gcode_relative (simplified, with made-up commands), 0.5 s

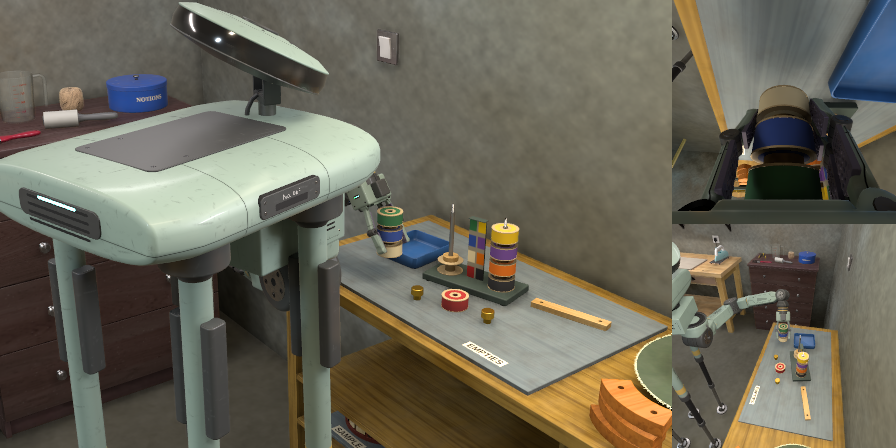R 671 118 98, -1 -50 -86, 100 -3 0, 57. Base. Camera -832 -916 866, 73 58 -37, 62 -79 0

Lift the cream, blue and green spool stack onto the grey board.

G91 G1 X-1.3 Y5.4 Z-54.5 A0.0 B0.0 C0.0 S52.0
